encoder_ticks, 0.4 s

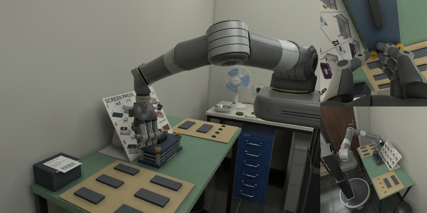R joints -70 80 -73 101 59 84 150, 577 204 98, 0 0 -100, -92 39 -1, 21, tips 0 -23 176, 30 16 177, 0 21 178, -30 17 177. Torso joints 878. Base. Camera 89 968 481, 46 -85 -24, -88 -48 2
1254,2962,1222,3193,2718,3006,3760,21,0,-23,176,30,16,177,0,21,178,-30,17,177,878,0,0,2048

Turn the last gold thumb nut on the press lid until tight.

1286,2884,1297,3190,2674,2911,3306,29,0,-27,176,30,21,177,0,26,179,-30,22,177,878,0,0,2048
